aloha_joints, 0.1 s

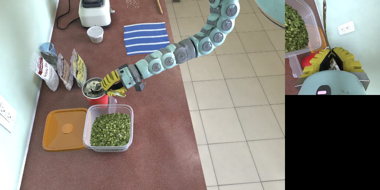R joints -58 0 -15 21 -1 -2 -106, 385 447 151, 42 88 -22, 29 10 95, 0. Torso joints 824. Camera -25 715 802, 37 -42 -83, -76 -65 -2
[-1.012, -0.003, -0.254, 0.362, -0.013, -0.039, -1.856, 0.00, 0.824]

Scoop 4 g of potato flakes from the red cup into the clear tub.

[-1.016, -0.001, -0.253, 0.333, -0.080, 0.025, -1.910, 0.00, 0.825]
